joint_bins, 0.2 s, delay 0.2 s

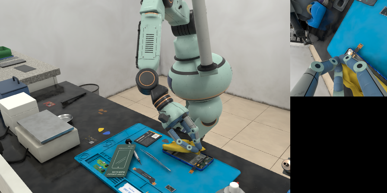R joints -71 56 82 70 40 56, 16 690 69, -55 53 -65, 47 -45 -76, 0, tips 0 -3 147, 7 4 150, -7 4 150. Torso joints 266. Camera 120 1379 557, 5 -91 -42, -100 -2 -7

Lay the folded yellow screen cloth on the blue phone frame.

127 134 124 130 127 126 10 128 128 128 128 128 128 128 128 128 128
